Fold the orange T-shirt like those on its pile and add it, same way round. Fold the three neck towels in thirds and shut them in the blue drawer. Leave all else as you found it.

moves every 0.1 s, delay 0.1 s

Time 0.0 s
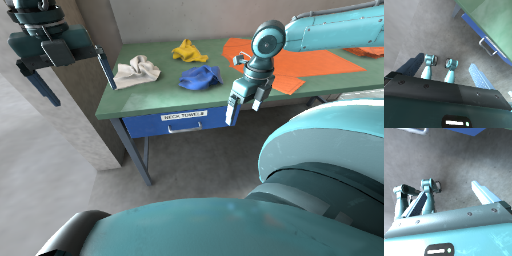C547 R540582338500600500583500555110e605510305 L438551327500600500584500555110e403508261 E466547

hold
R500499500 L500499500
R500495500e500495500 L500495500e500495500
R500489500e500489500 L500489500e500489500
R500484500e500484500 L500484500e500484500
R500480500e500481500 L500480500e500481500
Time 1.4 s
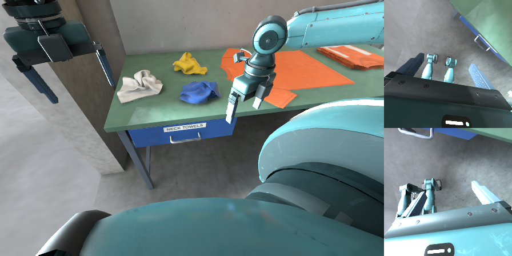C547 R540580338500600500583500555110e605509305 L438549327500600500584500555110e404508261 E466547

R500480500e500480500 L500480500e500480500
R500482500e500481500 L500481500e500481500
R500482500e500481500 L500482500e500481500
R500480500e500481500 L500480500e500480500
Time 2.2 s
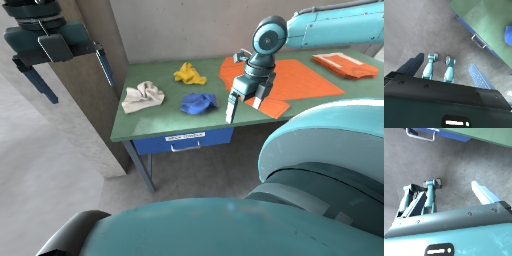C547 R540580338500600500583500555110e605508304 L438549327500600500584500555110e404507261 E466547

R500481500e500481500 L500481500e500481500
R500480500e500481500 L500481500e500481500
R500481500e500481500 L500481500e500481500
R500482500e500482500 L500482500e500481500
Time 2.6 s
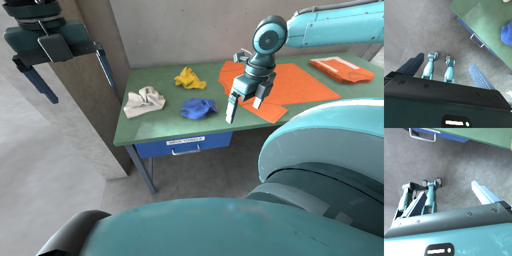C547 R540580338500600500583500555110e605509304 L438549327500600500584500555110e404508261 E466547

R500484500e500482501 L500483500e499482500
R500487500e500483502 L500487500e498483500
R500492500e500488501 L499493500e498489500
hold
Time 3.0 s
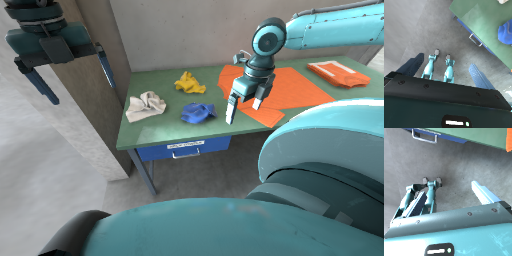C547 R540582338500600500583500555110e605509305 L438551327500600500584500555110e403508261 E466547

L500500500
hold
hold
hold
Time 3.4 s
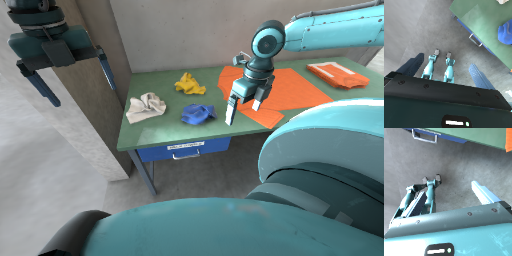C547 R540582338500600500583500555110e605510305 L438551327500600500584500555110e403508261 E466547

R500500500 E496499
E476496
E446490
E418485
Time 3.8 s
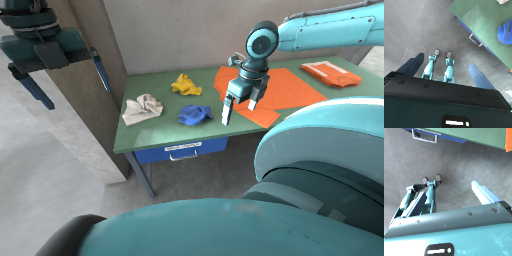C546 R535582340500600500580500559110e601510310 L433551323500600500581500559110e402509256 E463547

E406482
E415484
E443489
hold
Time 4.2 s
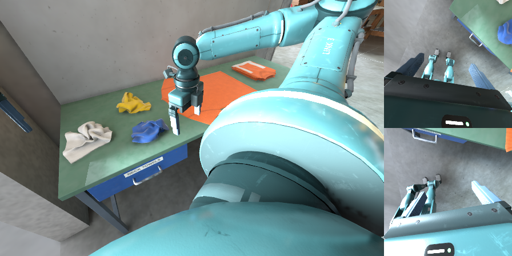C542 R489583345500600500551500586110e563511343 L403553290500600500552500586110e400510216 E440542

hold
hold
hold
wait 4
B500498499
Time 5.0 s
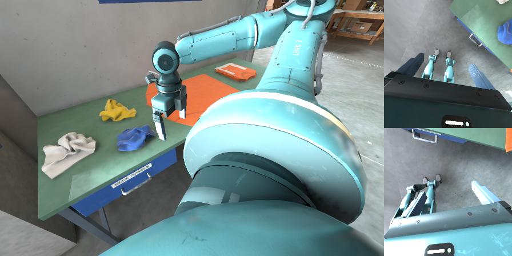C541 R485584344500600500548500588110e558511345 L400553286500600500548500588110e400510212 E438542

B501495498
B501493498
B502492498
B502490497
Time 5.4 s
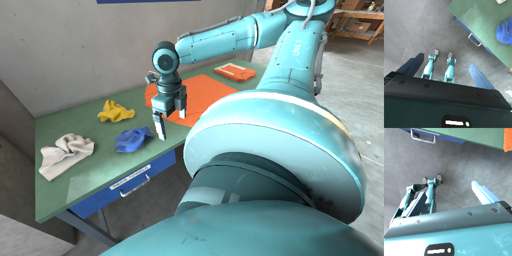C541 R485584344500600500548500588110e558511345 L400553286500600500548500588110e400510211 E438542

B502488496
B502486496
B503484495
B503483495
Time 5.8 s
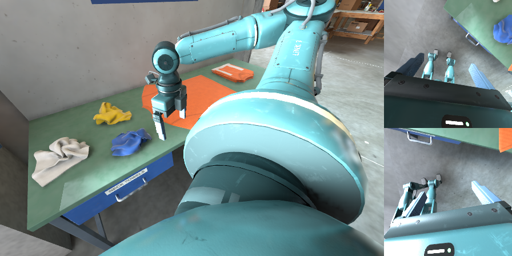C541 R485584344500600500548500588110e558511346 L400553286500600500548500588110e400510212 E438542

B503482494
B503480493
B504477493
B504476493
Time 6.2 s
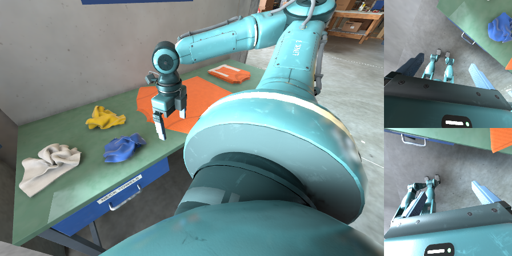C541 R485584344500600500548500588110e558511346 L400553286500600500548500588110e400510212 E438542

B504475492
B505473491
B505472491
B505471491
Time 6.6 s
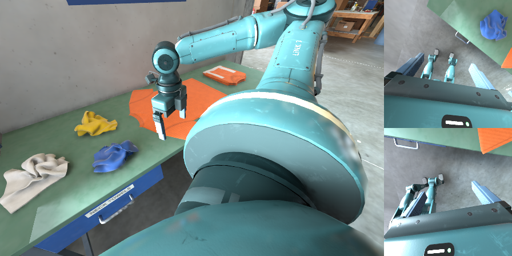C541 R485584344500600500548500588110e558511346 L400553286500600500548500588110e400510212 E438542

B505469491
B505468490
B506467489
B506466489
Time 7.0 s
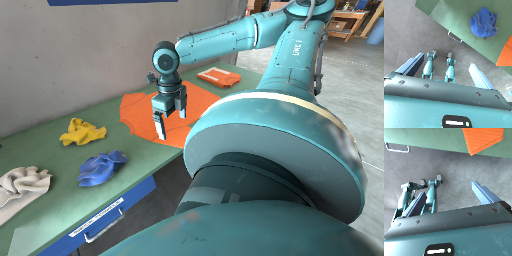C541 R485584344500600500548500588110e558511345 L400553286500600500548500588110e400510212 E438542

B506465489
B506464489
B506463489
B506461488
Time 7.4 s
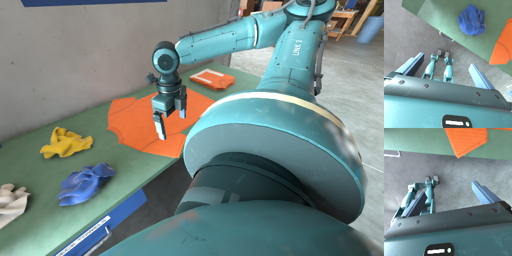C541 R485584344500600500548500588110e557511344 L400553286500600500548500588110e400510209 E438542

B506461488
B507461488
B507461488
B507461487
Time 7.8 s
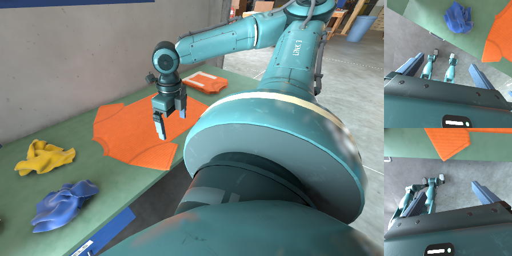C541 R485584344500600500548500588110e557511344 L400553286500600500548500588110e400510209 E438542

B506460487
B506460487
B507459487
B507459488
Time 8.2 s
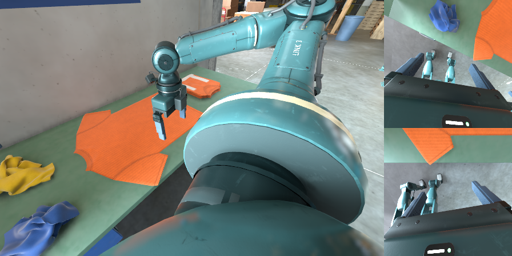C541 R485584344500600500548500588110e558511346 L400553286500600500548500588110e400510212 E438542

B507459488
B507460487
B507460487
B506460487
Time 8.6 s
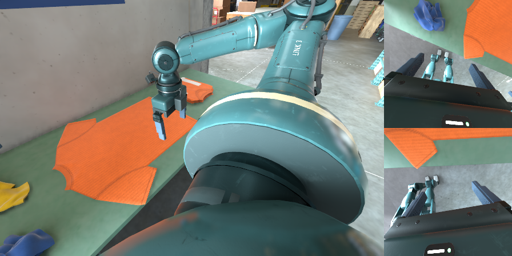C541 R485584344500600500548500588110e557511344 L400553286500600500548500588110e400510209 E438542

B506460488
B506461488
B507461488
B507462488
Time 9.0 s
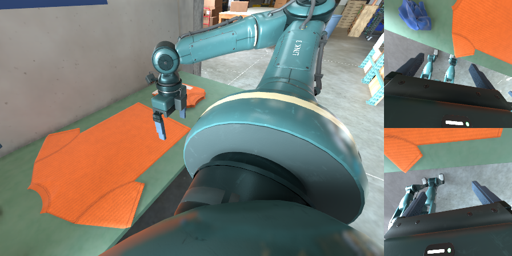C541 R485584344500600500548500588110e557511344 L400553286500600500548500588110e400510209 E438542

B506463488
B506463488
B506463489
B506465489
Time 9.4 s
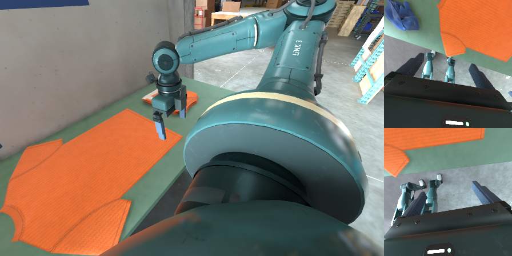C541 R485584344500600500548500588110e557511344 L400553286500600500548500588110e400510209 E438542

B506466489
B505468490
B505468490
B505470491
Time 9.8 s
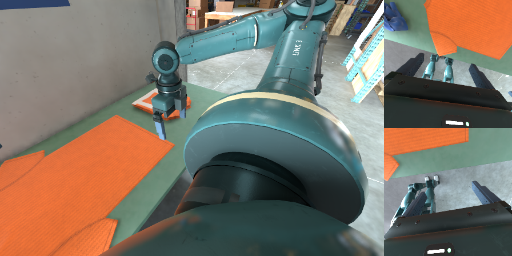C541 R485584344500600500548500588110e558511346 L400553286500600500548500588110e400510212 E438542

B505471491
B505473491
B505474491
B504475492
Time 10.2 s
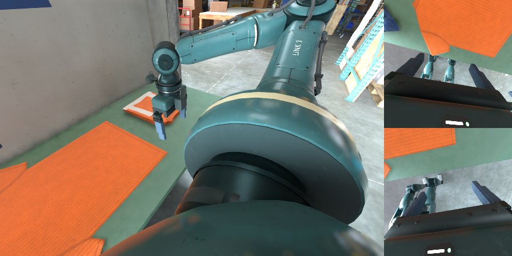C541 R485584344500600500548500588110e558511345 L400553286500600500548500588110e400510212 E438542

B504477493
B503478494
B503480494
B503482494
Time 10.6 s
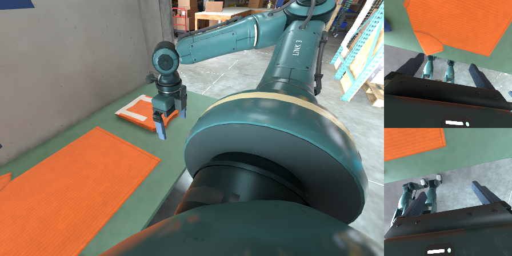C541 R485584344500600500548500588110e558511345 L400553286500600500548500588110e400510212 E438542

B503484495
B503485496
B502487496
B502489496
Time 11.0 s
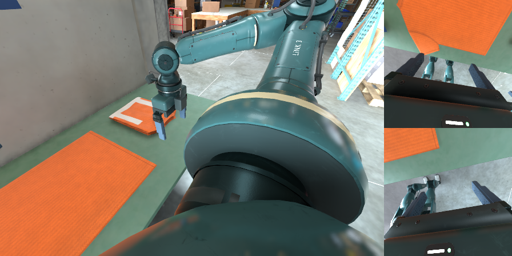C541 R485584344500600500548500588110e558511345 L400553286500600500548500588110e400510211 E438542

B502491497
B501493498
B501495498
B501497499
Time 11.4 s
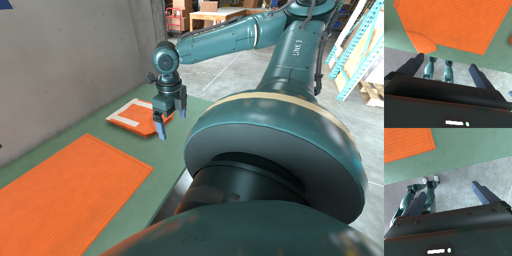C541 R485584344500600500548500588110e558511345 L400553286500600500548500588110e400510212 E438542

hold
hold
hold
hold
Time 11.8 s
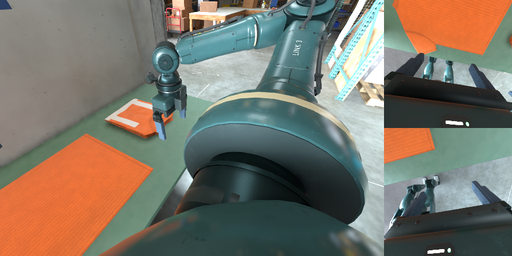C541 R485584344500600500548500588110e558511346 L400553286500600500548500588110e400510212 E438542

hold
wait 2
E512501
E537504
E571507
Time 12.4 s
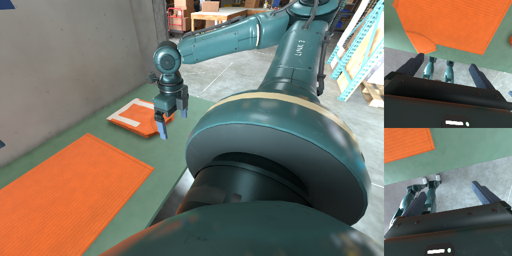C541 R488584344500600500550500587110e561511344 L402553289500600500550500586110e400510214 E439542

E603510
E627512
E640513
E641513
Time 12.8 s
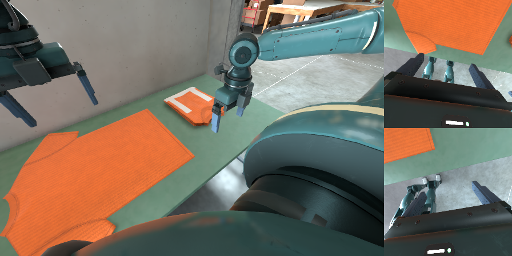C544 R538583339500600500582500557110e604511307 L436552325500600500582500557110e402509258 E465545

E628512
E603510
E568507
hold
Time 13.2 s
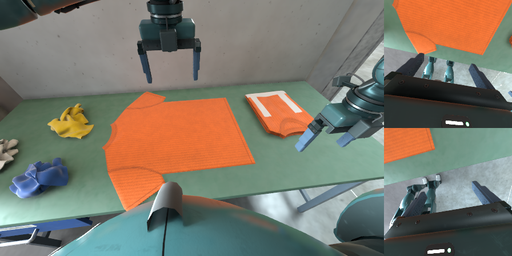C547 R589582302500600500600500505110e628510240 L496551344500600500600500504110e432508306 E497548

hold
hold
hold
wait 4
L503501499499500498500
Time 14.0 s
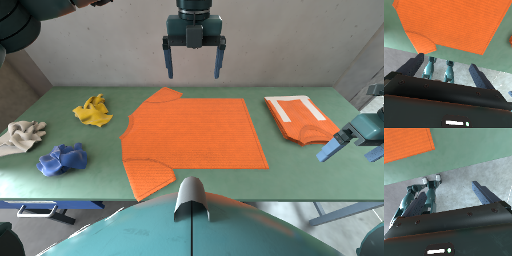C547 R593582297500600500600500500110e628509233 L502551344500600500600500499110e436508309 E500548

L506503497498499496500
L510504495497498493500
L514505493496497490500e495504501
L518505491495496488500e494504501
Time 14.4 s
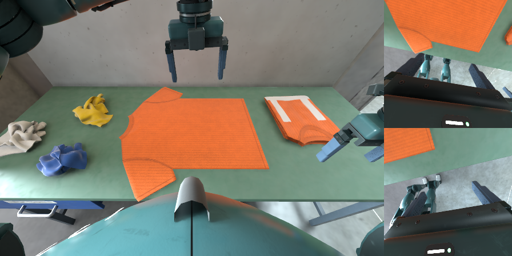C547 R593582297500600500600500500110e628509233 L505552343508600496600492501110e435510310 E500548

L522504489493495485500e492507502
L525503487491494483500e491509502
L528501485489492481500e490512502
L530496484487490479500e488514502
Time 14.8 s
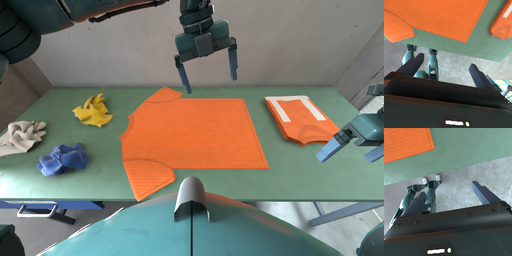C547 R593582297500600500600500499110e628509233 L515554337531594487595470512110e432512310 E500548

L530491484484488477500e486515502
L530486484482486476500e486516502
L529481487479484476500e485518501
L526475490476482475500e483519500
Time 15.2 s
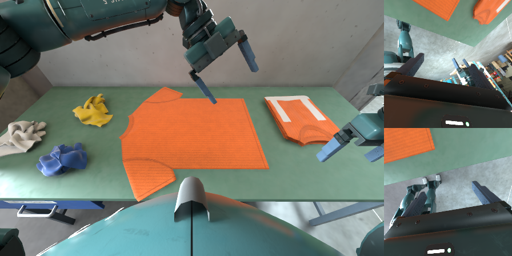C547 R593582297500600500600500500110e628509233 L530548330568569474572446544110e425521312 E500548

L522470495472480474500e482519499
L517466502469479475500e482521498
L510465510466477476500e481523497
L503468518464476477500e481523496
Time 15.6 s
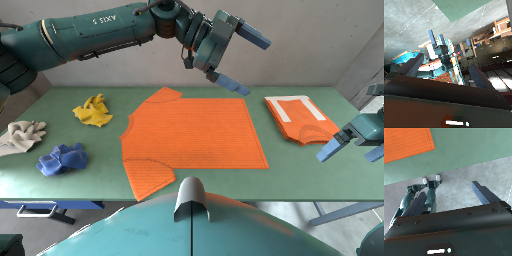C547 R593582297500600500600500500110e628509233 L537536329592532476537453580110e419527311 E500548

L495472525461476478500e480523494
L487479532459476479500e481522494
L480488539457475480500e481521492
L474500542456475482500
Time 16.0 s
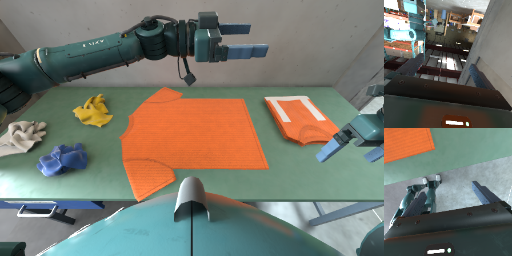C547 R593582297500600500600500500110e628510233 L533525342600495505495505600110e411536309 E500548

L468513542454475484500
L464526539454475486500
L460539534454474488500
L457550526454475490500e483519486
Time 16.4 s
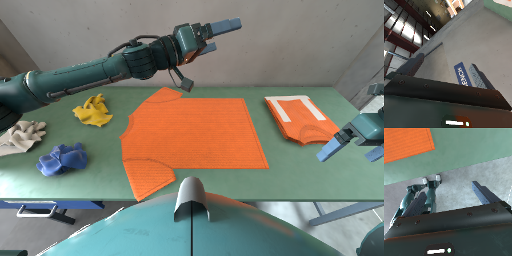C547 R593581297500600500600500500110e628509233 L519533359588493548471570565110e403544305 E500548

L456557515455476492500e483518485
L456564504456476494500e484516485
L457566493458477497500e485514485
L458567482460478500500e486512485
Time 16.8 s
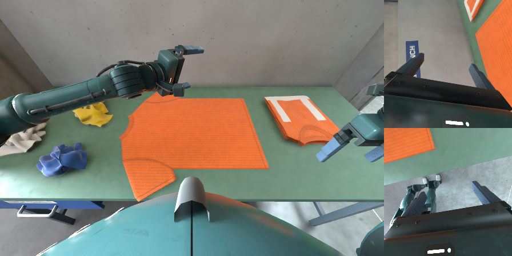C547 R593582297500600500600500500110e628509233 L498563363563532571469594485110e394554296 E500548

L459565472462479502500e486510485
L459561463463480504500e488509486
L461555457465482505500e489508486
L463547453468483507500e490507487
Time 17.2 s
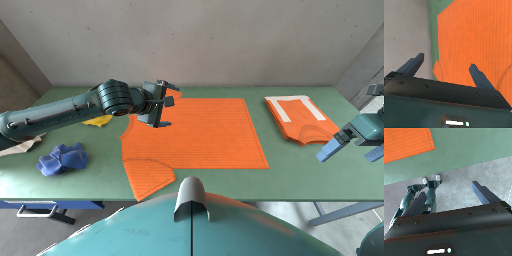C547 R593581297500600500600500500110e628509233 L480589348540571557478568430110e388558290 E500548

L464540449471485509500e491505487
L467532450474487509500e492504488
L470525452477489509500e493504489
L472520454479491510500e494504491
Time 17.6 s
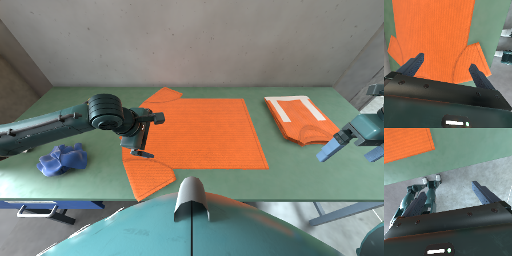C547 R593582297500600500600500500110e628509233 L465604326520593530489532406110e383560284 E500548

L475514460482493509500e495502492
L478510465484494509500e495503493
L482506471487495508500
L486504476490496506500
